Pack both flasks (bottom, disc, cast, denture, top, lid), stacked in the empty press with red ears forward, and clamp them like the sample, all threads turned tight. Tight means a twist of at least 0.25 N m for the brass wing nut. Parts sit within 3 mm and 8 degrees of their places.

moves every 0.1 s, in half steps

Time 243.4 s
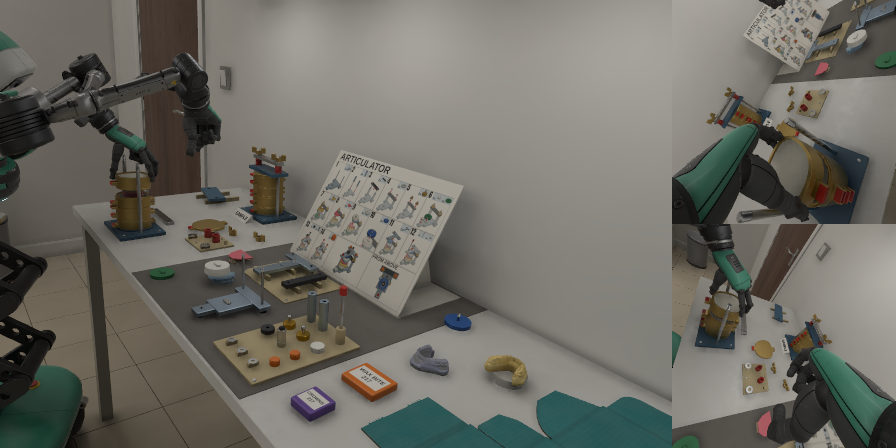C518 R422566554498600500498500600026t517518607i516576607m506544574r490540566l478539559e360542488 L366591603500599510400500493089t515507624i524401625m506405626r490457556l478458551e310529676

hold
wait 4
L498494501
hold
hold
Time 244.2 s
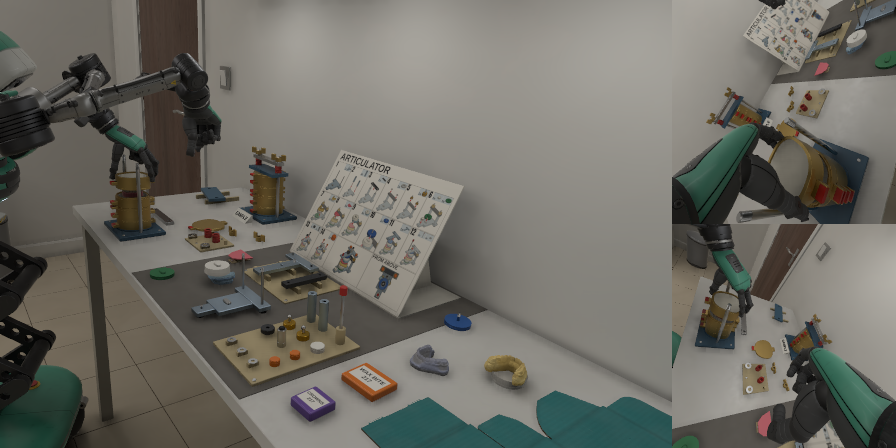C518 R422566554498600500498500600026t517518607i516576607m506544574r490540566l478539559e360542488 L366591603500599510400500493089t515508624i524401625m506406626r490457556l478458551e310529676

hold
L497496499502500499500
L496496497
L496496497504500500500
L496498497506500499500
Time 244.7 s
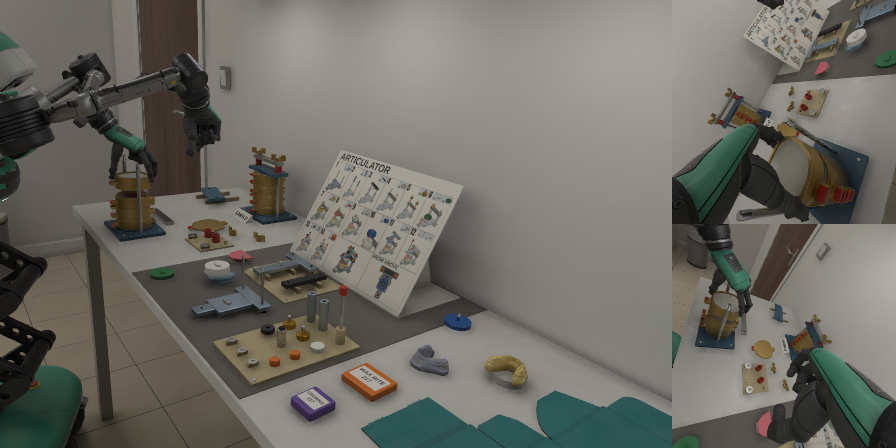C518 R422566554498600500498500600026t517518607i516576607m506544574r490540566l478539559e360542488 L366591603500599511400501493089t515508624i524401625m506406626r490457556l478458551e310528675

L496504497
L497512499
L497516499
L497516499
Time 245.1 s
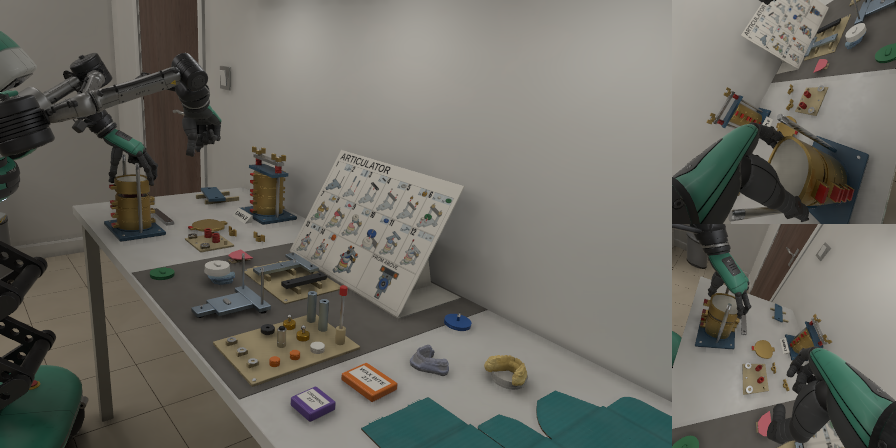C518 R422566554498600500498500600026t517518607i516576607m506544574r490540566l478539559e360542488 L366593603500599514400501493089t515508624i524401625m506406626r490457556l478458551e312529674

L497514499t499471503i499517502e503500496
L498510501e501500497
L500504500e501500497
L500502500
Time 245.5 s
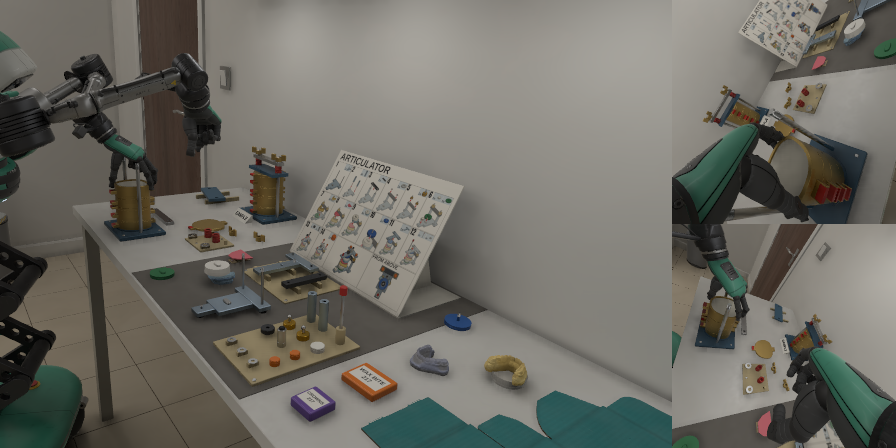C518 R422566554498600500498500600026t517518607i516576607m506544574r490540566l478539559e360542488 L366597603500599514400501493089t515508624i524401625m506406626r490457556l478458551e312529674

hold
L497498499
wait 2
L498500501t500478503i498513502m500513499
Lt500493502i499504501m500504500
Lt500501500i500499500m500499500
Li500499500m500499500
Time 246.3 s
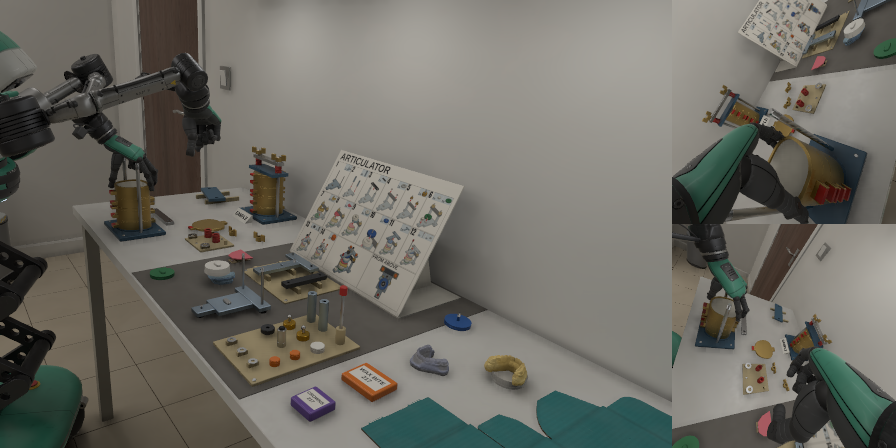C518 R422566554498600500498500600026t517518607i516576607m506544574r490540566l478539559e360542488 L366597603500599514400501493094t514510624i524399625m506404626r490457556l478458551e312529674

Lt501500500i500499500m500498500
Lt500501500i500499500m500498500
Lt500502499i500497499m500494500r500501501l500501501
Li499498500m500492500r500501502
L500500500i499498500r500501505l501502505
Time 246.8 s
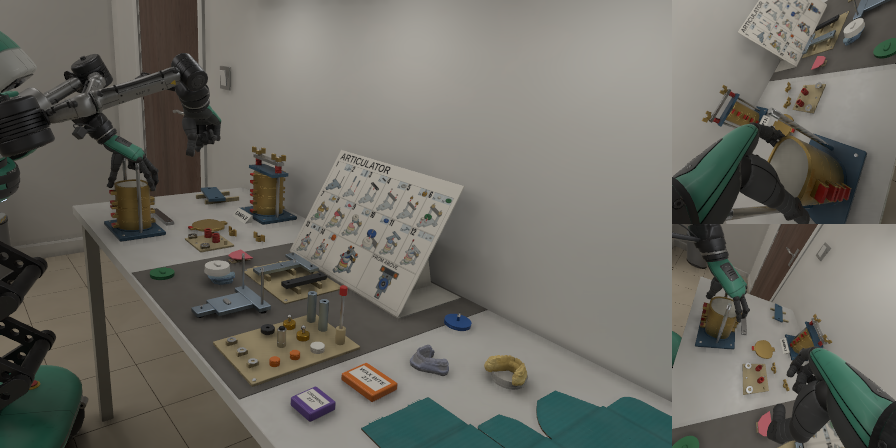C518 R422566554498600500498500600026t517518607i516576607m506544574r490540566l478539559e360542488 L365597603500599514400501493096t515512623i524395624m506398626r490458557l478459551e312529674

Lr500501504l500501504
Lt500499501r500501506l501501506
Lr500501505
Lr500501505l501501504
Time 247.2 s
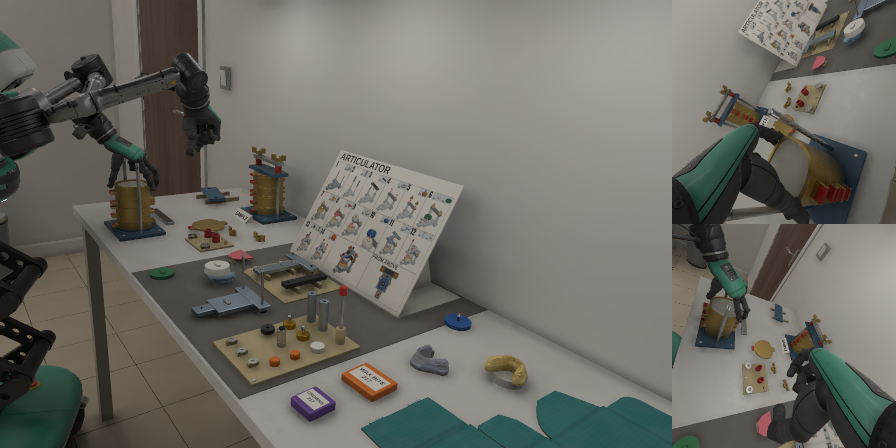C518 R422566554498600500498500600026t517518607i516576607m506544574r490540566l478539559e360542488 L366597603500599514400501493096t515512623i523395624m506395626r490459563l479461558e312529674

L497500499r500500502l500500502
Lt501499500r500500501l500500501
L497496499
L498490501i501501500
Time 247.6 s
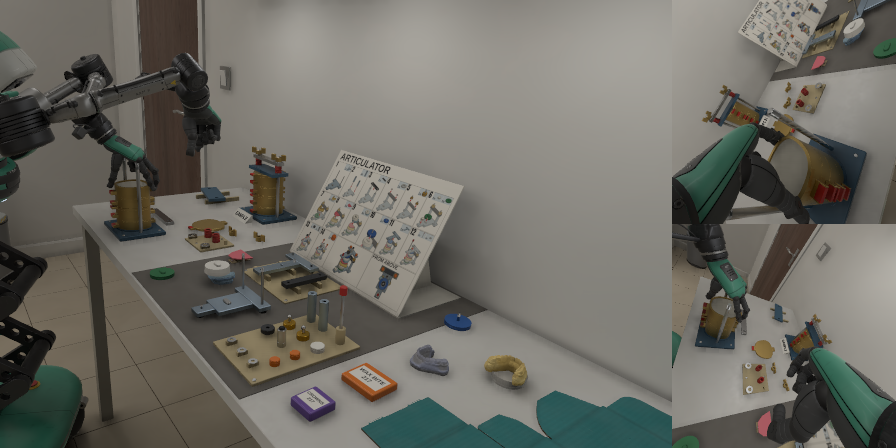C518 R422566554498600500498500600026t517518607i516576607m506544574r490540566l478539559e360542488 L365597603500599514400501493096t515512623i523394624m506395626r490460566l479461559e312529674

L498482501
L498476501
L497472499
L500472500i500497499
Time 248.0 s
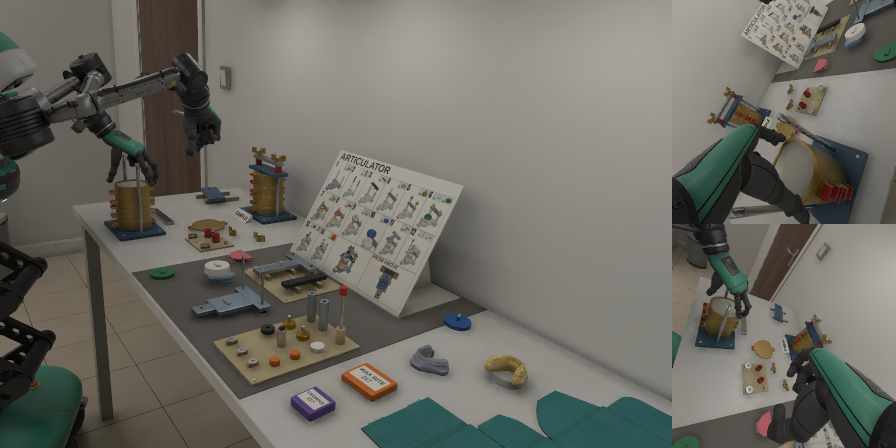C518 R422566554498600500498500600026t517518607i516576607m506544574r490540566l478539559e360542488 L365592603500599514400501493096t516511623i524399626m506395626r490460566l479461559e311528674

L500478500
L500486500
L500490500
hold
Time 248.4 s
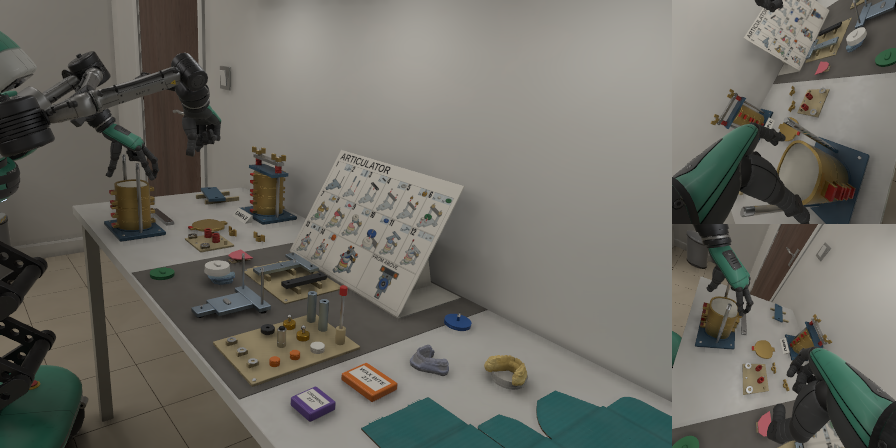C518 R422566554498600500498500600026t517518607i516576607m506544574r490540566l478539559e360542488 L365589603500599514400501493096t516511623i524397625m506395626r490460566l479461559e310527674

L500496500
hold
hold
hold
L505482502500496500500
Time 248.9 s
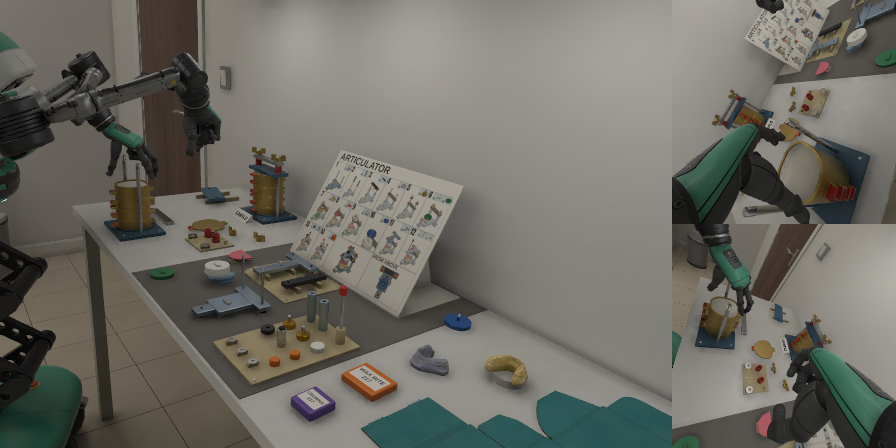C518 R422566554498600500498500600026t517518607i516576607m506544574r490540566l478539559e360542488 L365589603500599514400501493096t516511623i524397625m506395626r490460566l479461559e310527674

L512468503500490500500e496482491
L528470506500480500500
L541480511499470498500
L549488514497466499500
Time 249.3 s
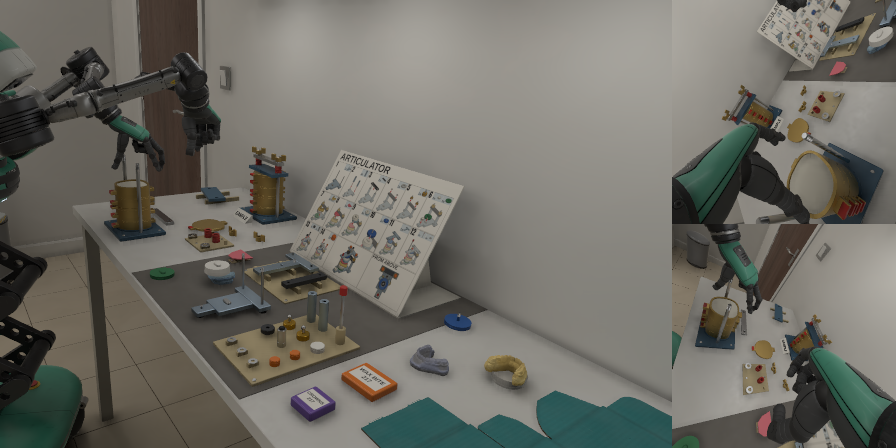C518 R422566554498600500498500600026t517518607i516576607m506544574r490540566l478539559e360542488 L371583604499599513402501479096t516511623i524396625m506395626r490460566l479461559e311524671

L549494514497464499500
L547500515497464499500
L547504515498466496500e524494468
L549508514498466496500
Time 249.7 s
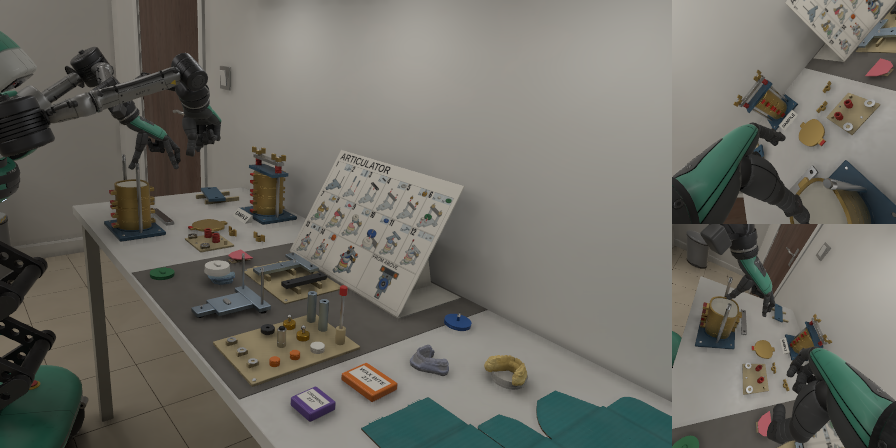C518 R422566554498600500498500600026t517518607i516576607m506544574r490540566l478539559e360542488 L381583607496599510411501455096t516511623i524396625m506395626r490460566l479461559e317524665

L549514514498464496500
L547526515499464498500
L547534515499466498500
L546540513498466496500
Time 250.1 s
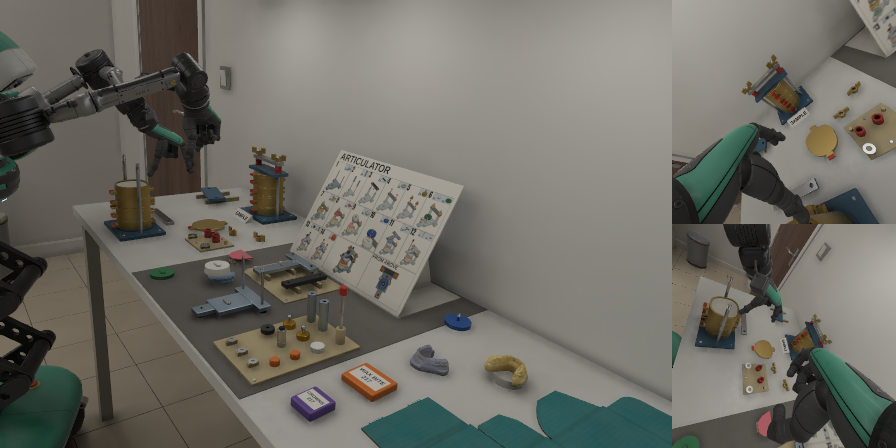C518 R422566554498600500498500600026t517518607i516576607m506544574r490540566l478539559e360542488 L391588610495600508425501433096t516511623i524396625m506395626r490460566l479461559e324526658

L546544513498466496500
L545552514498466496500e536528465
L545560514498464496500e538532459
L546568513498464496500e537542462
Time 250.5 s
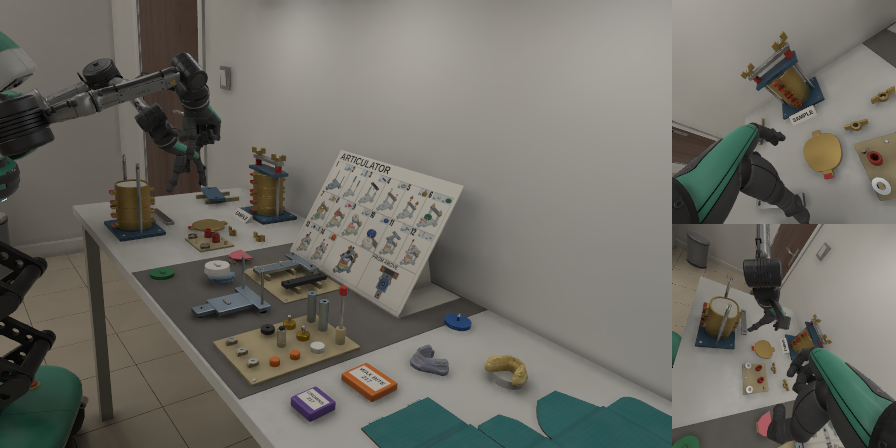C518 R422566554498600500498500600026t517518607i516576607m506544574r490540566l478539559e360542488 L401599613495600505445501416096t516511623i524396625m506395626r490460566l479461559e332532650

L546572513498466496500e540550458
L545572514498466496500e533552459
L542566513498468496500
L531552509498476496500
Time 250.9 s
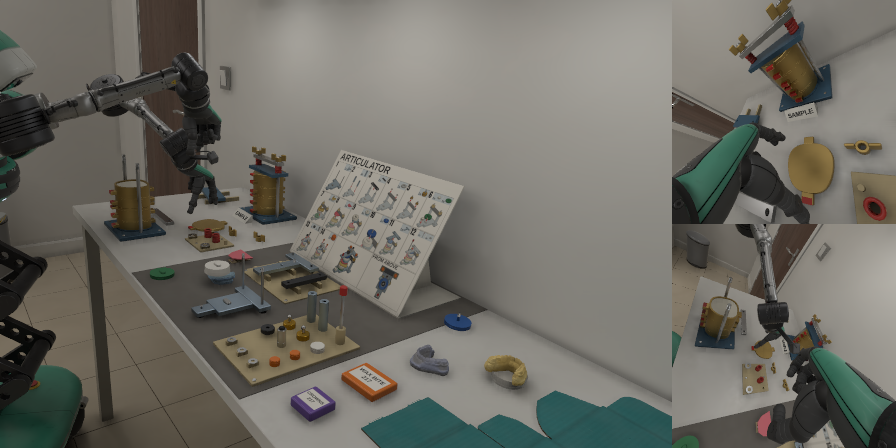C518 R422566554498600500498500600026t517518607i516576607m506544574r490540566l478539559e360542488 L411614616496600502468500405096t516511623i524396625m506395626r490460566l479461559e340543642

L521534506501484497500
L513518505501490497500
L508512503499494498500
L504506500
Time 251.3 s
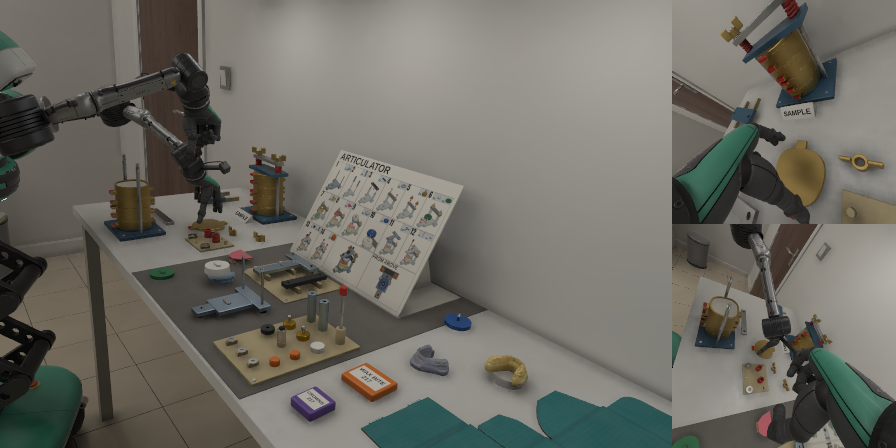C518 R422566554498600500498500600026t517518607i516576607m506544574r490540566l478539559e360542488 L415619617497600502477501403096t516511623i524396625m506395626r490460566l479461559e342549638

L502504499500498500500
hold
L501500502
hold
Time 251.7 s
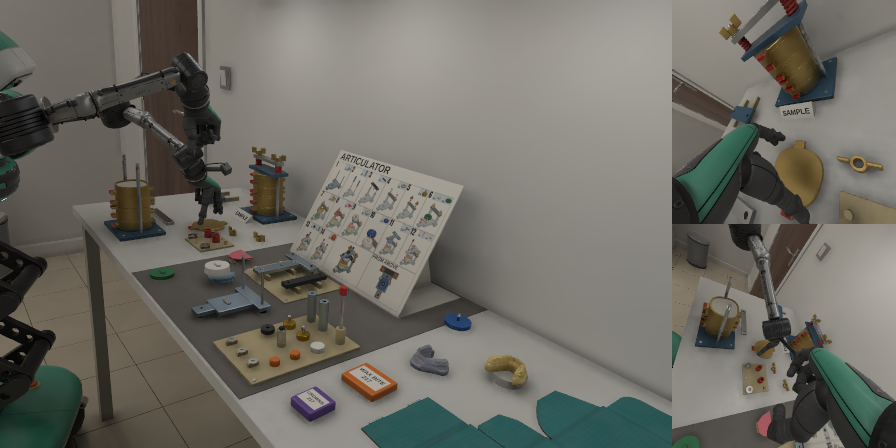C518 R422566554498600500498500600026t517518607i516576607m506544574r490540566l478539559e360542488 L415620617497600501478501402096t516511623i524396625m506395626r490460566l479461559e342550637

L500500500
hold
hold
L497508499499500498500
L495516498499502498500
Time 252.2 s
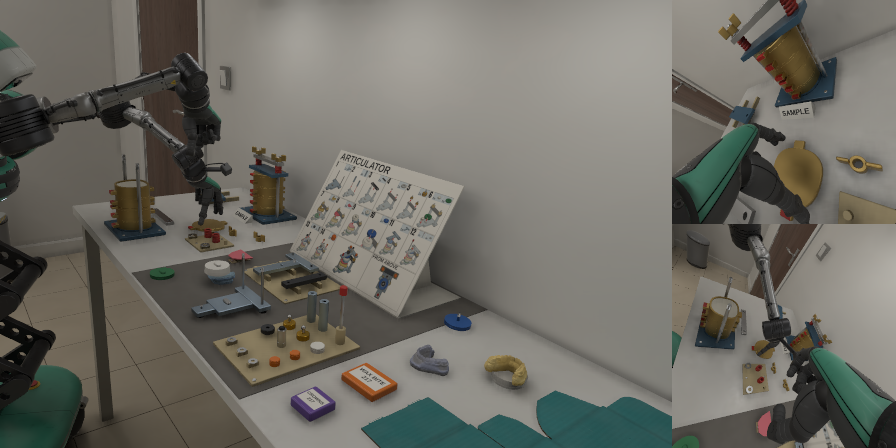C518 R422566554498600500498500600026t517518607i516576607m506544574r490540566l478539559e360542488 L415621617497600501478501403096t516511623i524396625m506395626r490460566l479461559e342550637

L496522500e500518513
L498522501e501522511
L498518501
L500510500
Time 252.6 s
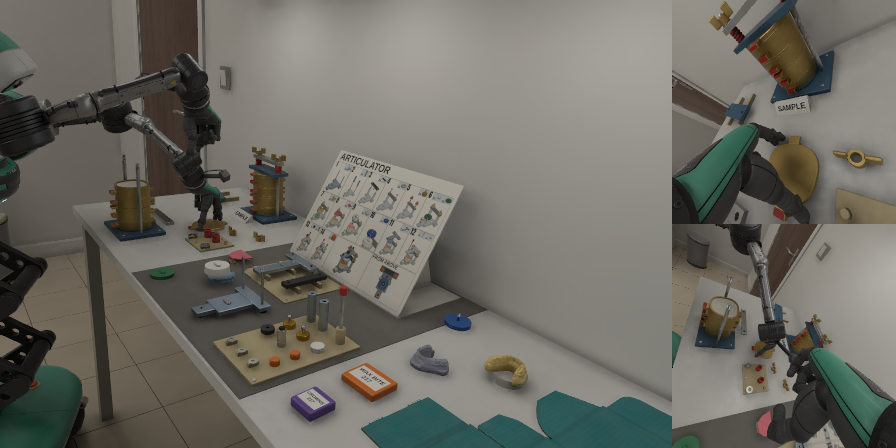C518 R422566554498600500498500600026t517518607i516576607m506544574r490540566l478539559e360542488 L415625617498600501477500403096t516511623i524396625m506395626r490460566l479461559e343553639

L497508499
L499506498
hold
L499504498
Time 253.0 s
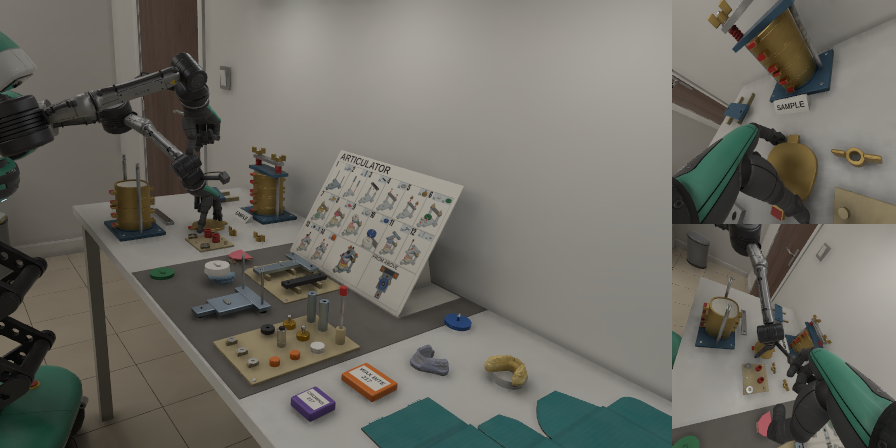C518 R422566554498600500498500600026t517518607i516576607m506544574r490540566l478539559e360542488 L415626617498600501477501403096t516511623i524396625m506394625r490460566l479461559e343554638

hold
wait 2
L500504500t499493501i500504500m500506500
Li500504500
Li500503500
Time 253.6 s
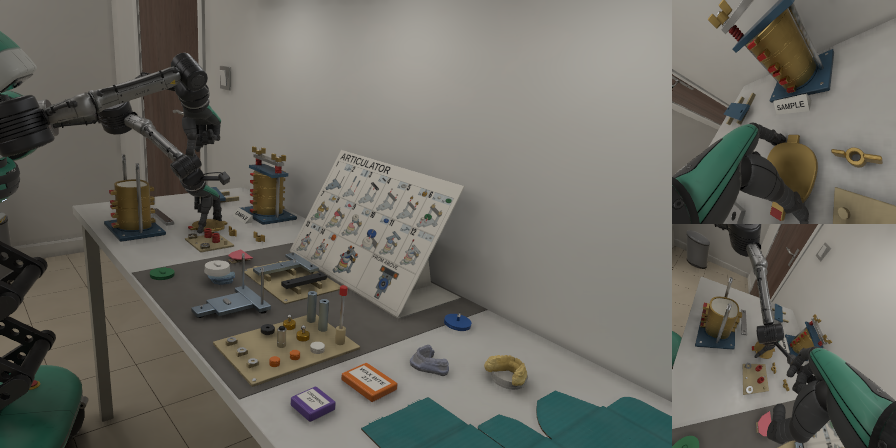C518 R422566554498600500498500600026t517518607i516576607m506544574r490540566l478539559e360542488 L415626617498600502477501403095t515508623i524400626m506396625r490460566l479461559e343554638

Lt500500501i500497499m500507501
Li500496499
Lm500506501
Lt500494502i500499500m500504501
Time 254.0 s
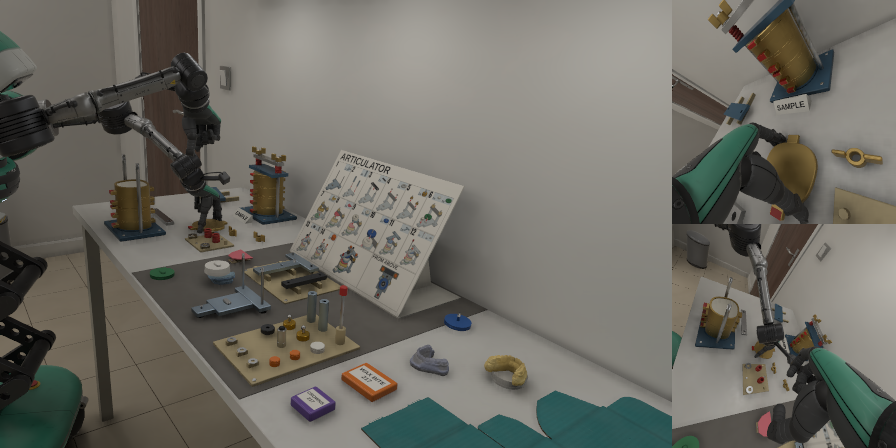C518 R422566554498600500498500600026t517518607i516576607m506544574r490540566l478539559e360542488 L415626617498600502477501403096t515509624i524398626m506398625r490460566l479461559e343554638

Lt500483504i500506502m500510501r500500498l500500498
Lt501472504i499512503m500515501r500500497
Lt501471503i499512503m500517501l501500497
Li499510502m500517500r500500497
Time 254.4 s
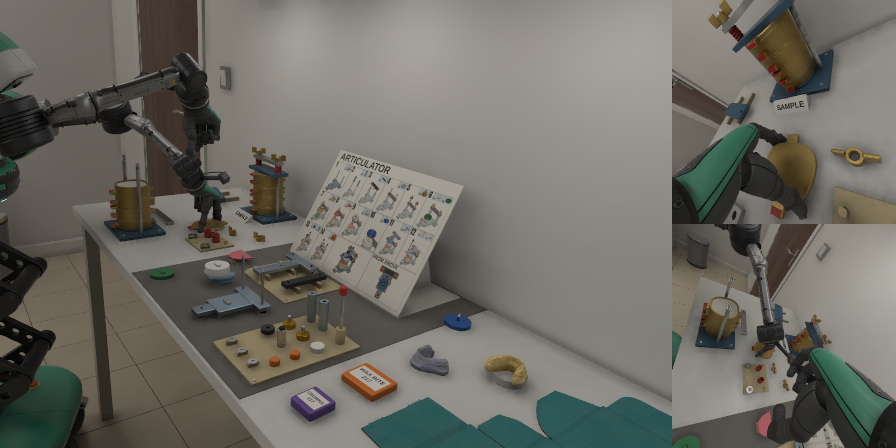C518 R422566554498600500498500600026t517518607i516576607m506544574r490540566l478539559e360542488 L415626616498600501477501403090t515505625i524401626m506398625r490460563l479461558e343554638

Lt500474503r500500497l501499498
Ll500500498
Lr500500497l500500498
hold
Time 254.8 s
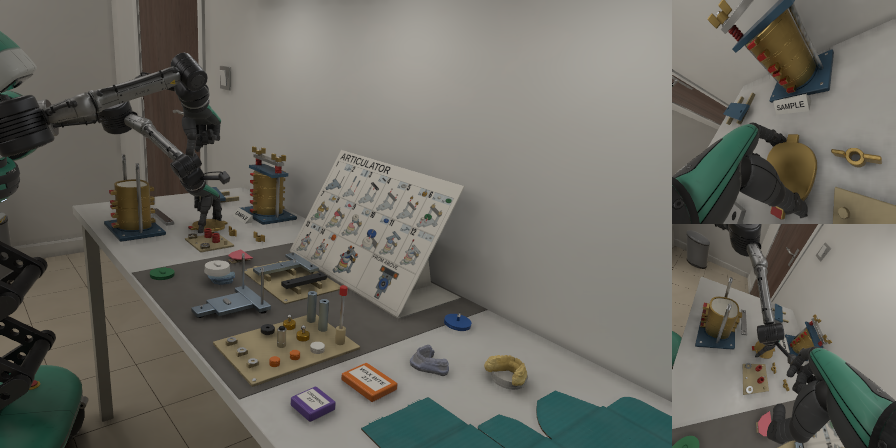C518 R422566554498600500498500600026t517518607i516576607m506544574r490540566l478539559e360542488 L415626617498600501477501403089t515504625i524402627m506398625r491460560l479460555e343554638

L500500500t500474502r500499497l500499498
hold
hold
Lt499474502r499499499l500499498
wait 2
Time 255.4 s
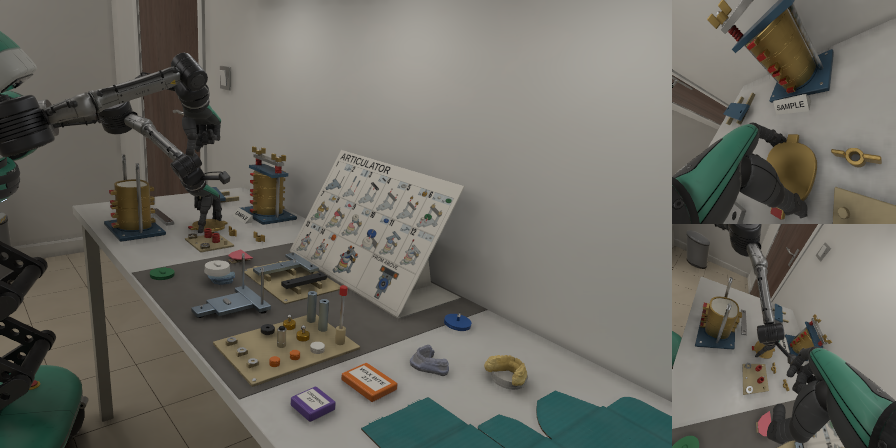C518 R422566554498600500498500600026t517518607i516576607m506544574r490540566l478539559e360542488 L415626617498600501477501403089t515504625i524402627m506398625r490458557l478459551e343554638

Lm501517500r500499499
hold
Lt500482502i500506501m500512500
Lt500495501i500502500m500504500
Lt500501500i500499500m500499500r500501501
Lt500501500i500499500m500499500
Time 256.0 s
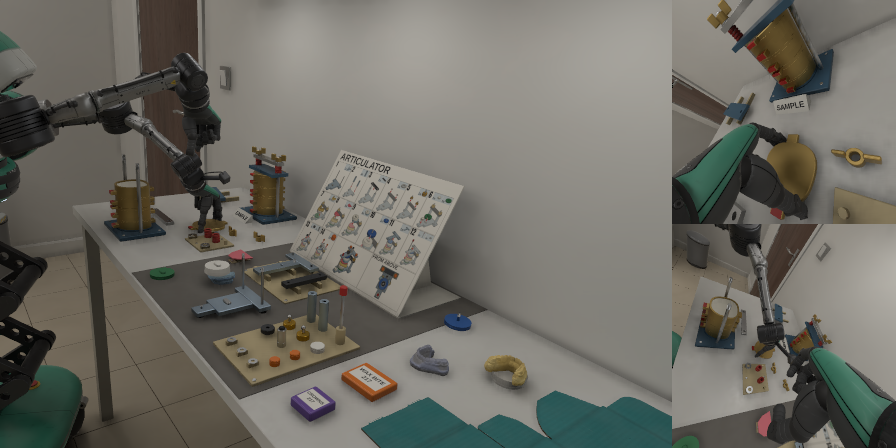C518 R422566554498600500498500600026t517518607i516576607m506544574r490540566l478539559e360542488 L415626617498600501477501403091t515505625i524401626m506397625r490458556l478459551e343554638

Lt500501500i500499500m500498501
Lt500501500m500498500
hold
hold
hold
hold
hold
hold
Li499500500
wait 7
Li500499500
hold
hold
Li501499500
hold
Lt501499500
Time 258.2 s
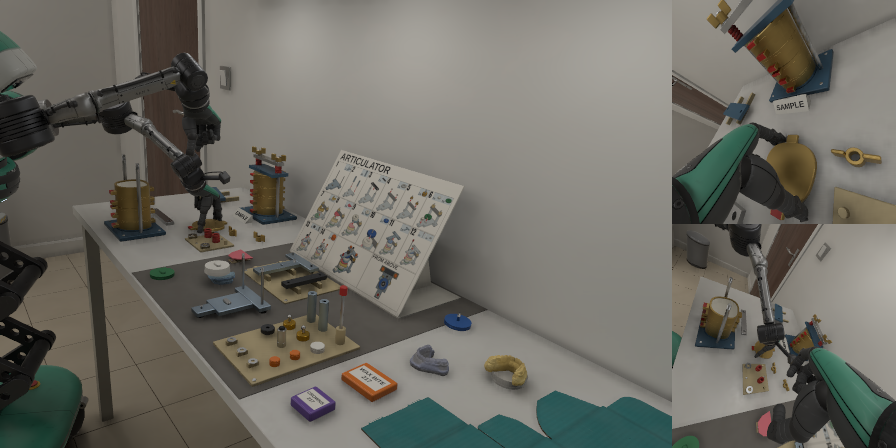C518 R422566554498600500498500600026t517518607i516576607m506544574r490540566l478539559e360542488 L415626617498600501477500403095t515507624i524399626m506394625r490459557l478459551e343554639

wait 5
Lt500499500
hold
Li499500500
hold
Li500501500
Lt500499500
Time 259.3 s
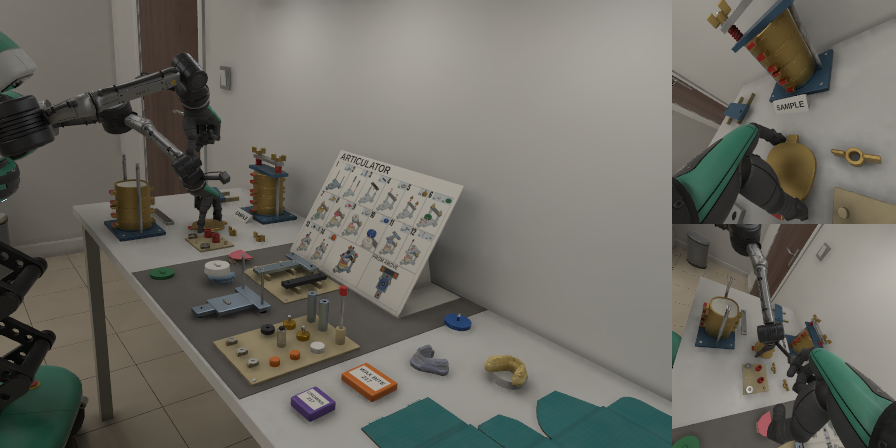C518 R422566554498600500498500600026t517518607i516576607m506544574r490540566l478539559e360542488 L415626616498600501477500403094t515507624i523400626m506394625r490459557l478459551e343554638

Lt500497500
Lt500496501
hold
hold
hold
Lt500498500
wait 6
Li499501500
L500498500t499498500i499502500
L498494501i499504501
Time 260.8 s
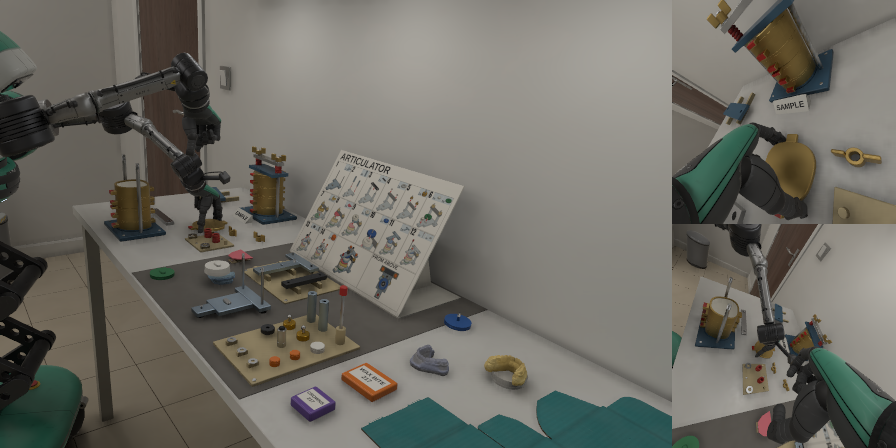C518 R422566554498600500498500600026t517518607i516576607m506544574r490540566l478539559e360542488 L415626617498600501477500403092t515504624i523400626m506394625r490459557l478459551e343554638

L498490501i500505501
L498480501i500507502
L497474499
L497478499t500501501
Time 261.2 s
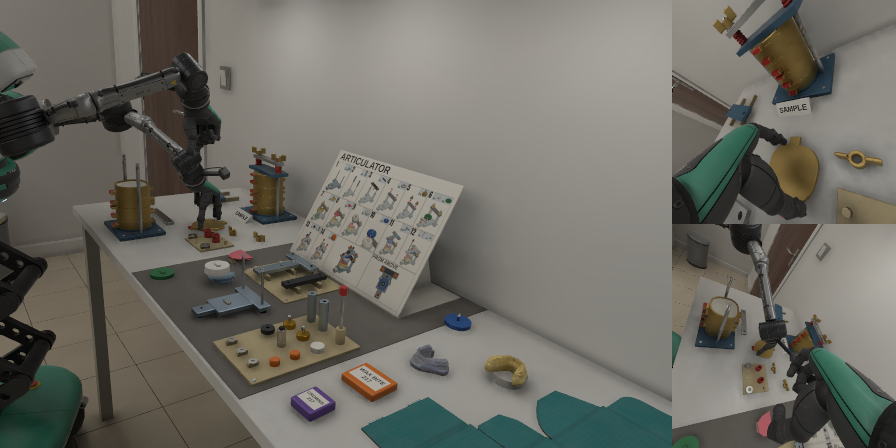C518 R422566554498600500498500600026t517518607i516576607m506544574r490540566l478539559e360542488 L415623617498600501477500403088t514503624i523406627m506394625r490459557l478459551e342552639

L500486500t500505500i500494499r500501502l500500502
L500490500t501507499i501490498r500501506l500501503
L500494500i501490498l501502506
L500496500t501504499l500501504
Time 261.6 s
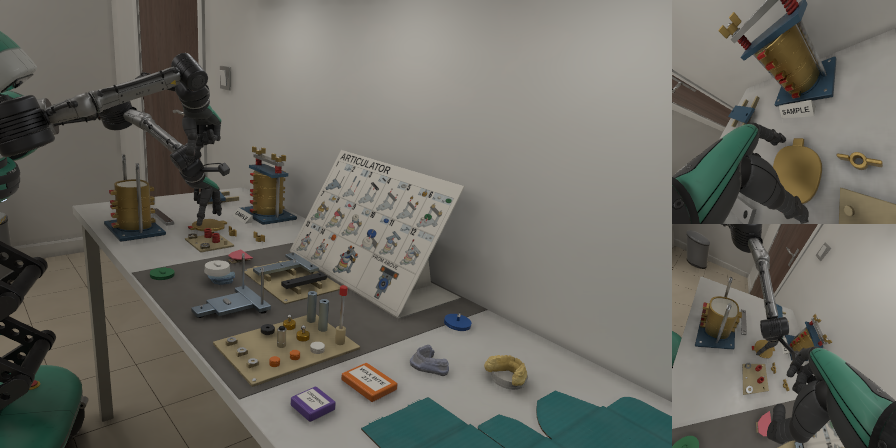C518 R422566554498600500498500600026t517518607i516576607m506544574r490540566l478539559e360542488 L414621616498600501477500403096t515509624i524399626m506394625r490460561l478459553e342551639

Li500497499r500500502l500500503
Lr500500502l500500502
Lr500500502
Lr500500502
Ll500500501
hold
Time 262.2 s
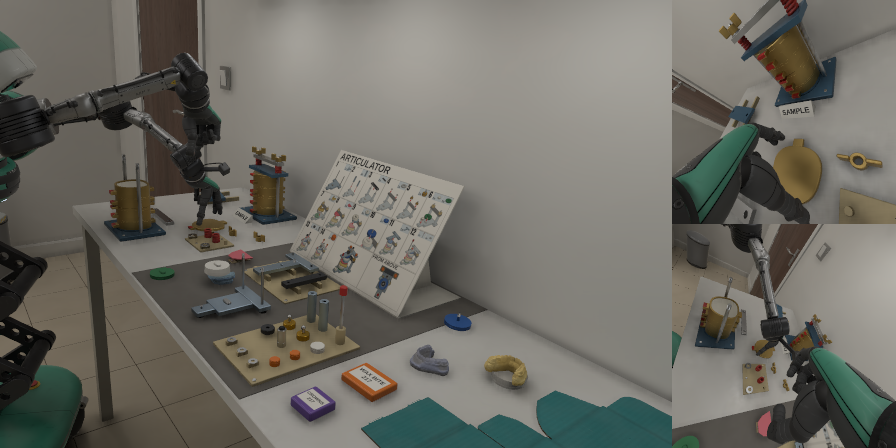C518 R422566554498600500498500600026t517518607i516576607m506544574r490540566l478539559e360542488 L415620616498600501477500403096t515512623i524395625m506394625r490460565l478460558e342551639

hold
hold
Ll501501501
L500500500
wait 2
L500500500
L499508503499498498500
L498516505499496498500
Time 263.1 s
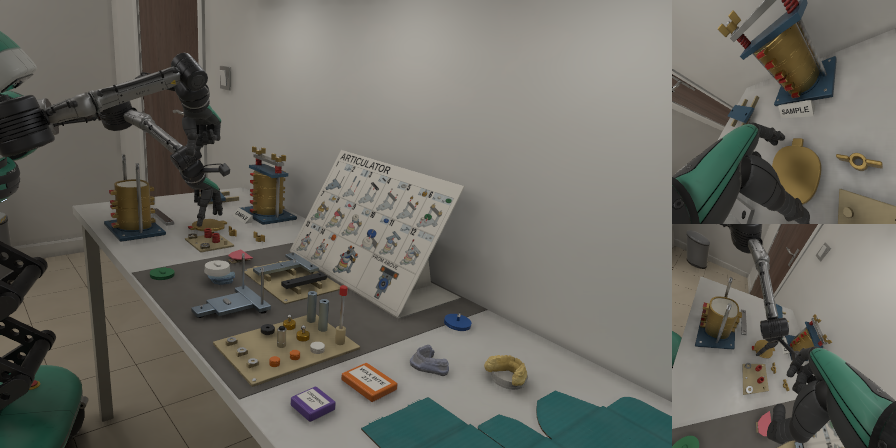C518 R422566554498600500498500600026t517518607i516576607m506544574r490540566l478539559e360542488 L415621617498600501477500403096t515512623i524395625m506394625r490460566l479461560e342552639

L498520505
L499520503
L500518500
L500514500
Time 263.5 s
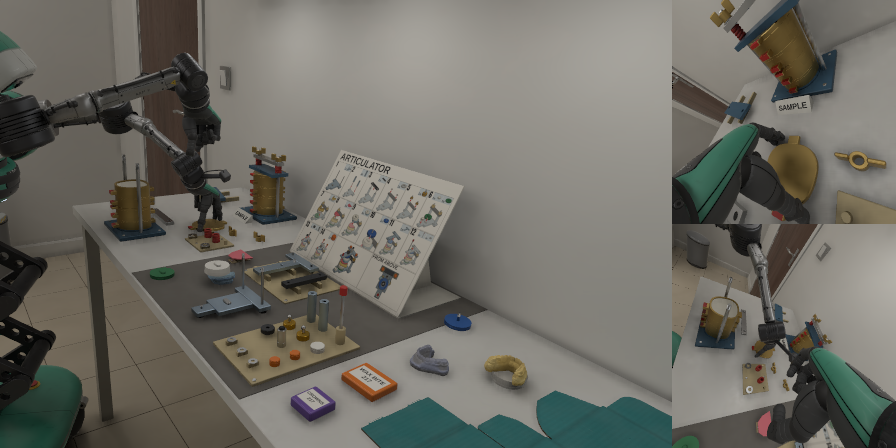C518 R422566554498600500498500600026t517518607i516576607m506544574r490540566l478539559e360542488 L415626617498600500479500402096t515512623i524395625m506394625r490460566l479461560e343554640

L500508500
L500504500
L499506498
Lm501500501
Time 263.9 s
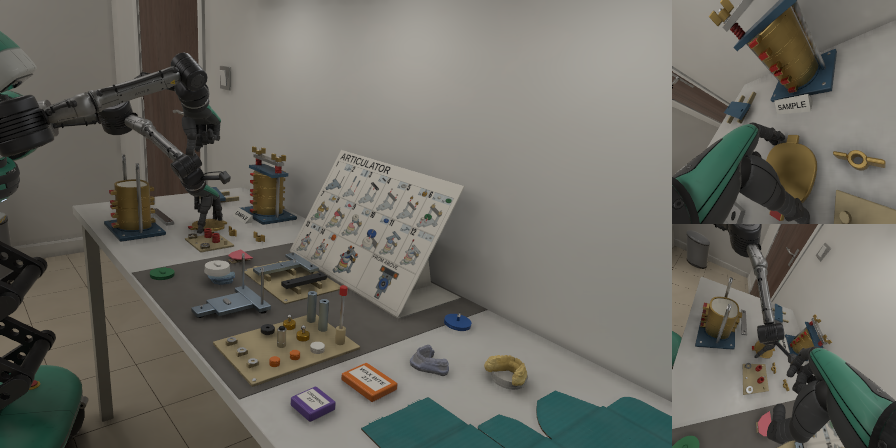C518 R422566554498600500498500600026t517518607i516576607m506544574r490540566l478539559e360542488 L415626617499600501479501402096t515512623i524395625m506394624r490460566l479461560e343555639

hold
hold
Lt500496501i500506501m500506501
hold
Li500506500
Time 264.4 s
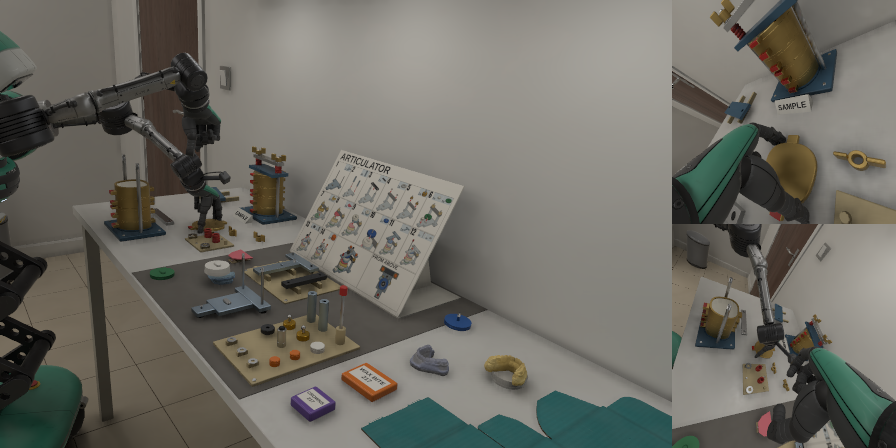C518 R422566554498600500498500600026t517518607i516576607m506544574r490540566l478539559e360542488 L415626617499600502479501402096t515510624i524401626m506394625r490460566l479461560e343555639

Lt500493501i500504500m500506501
Lt500493501i500505500
Lt500493500i500505500
Lt500499500i500501500
Lm500506500
Li500500501
Lm500507501
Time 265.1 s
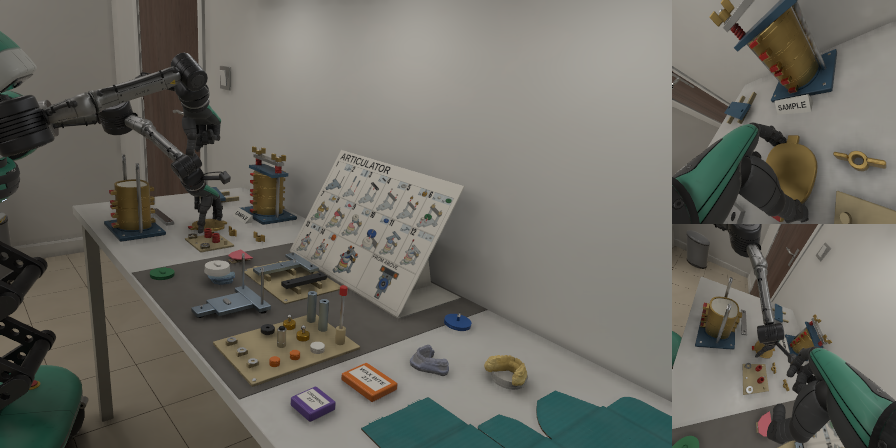C518 R422566554498600500498500600026t517518607i516576607m506544574r490540566l478539559e360542488 L415626617499600501479501402092t515507624i524403626m506398624r490460566l479461560e343555639

Lm500507501
Lt500492502i500503500m500504501
Lt500480502i499508501m500510501r500500498l500499498
Lt501469502i499513501m500515501r500500497l501500497
Lt501468501i499515501m500517500l501500497
Lr500500497l501500497
Lr500500497
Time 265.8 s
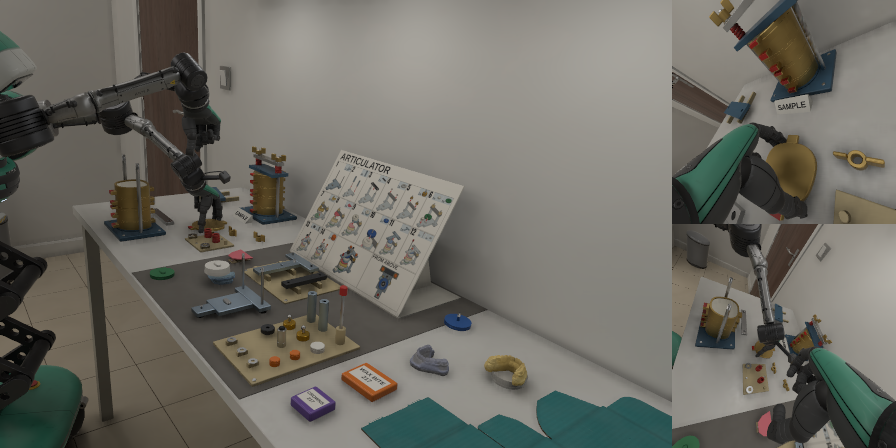C518 R422566554498600500498500600026t517518607i516576607m506544574r490540566l478539559e360542488 L415626617499600501479501402088t515504625i524404626m506399625r490460563l480461556e343555639

Ll500500498
Lr500500497l500500498
L498508501
L498514501r500499497l500499498
L498516501
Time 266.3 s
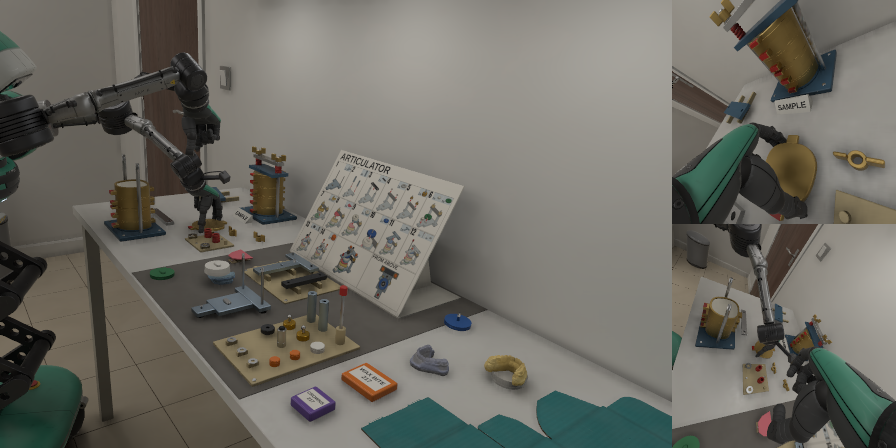C518 R422566554498600500498500600026t517518607i516576607m506544574r490540566l478539559e360542488 L415626617499600501479501402088t515504624i524404626m506399625r491460558l479460553e343555639

L498518501
Lr499499499l500499499
hold
L497516499
L497512499m500516501r500499499l500499499
L498508501
